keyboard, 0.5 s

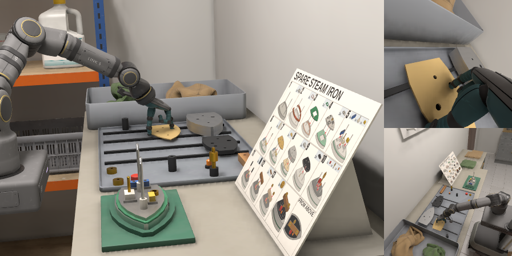R -115 449 1815, 0 100 0, 85 0 52, 44, tips 13 0 105, 12 78 106, 6 37 55. Base. Camera 467, -1 24 97, 100 4 0

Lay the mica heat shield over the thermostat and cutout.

> a1 r36 s46 e1 x15 middle 0 1 -3
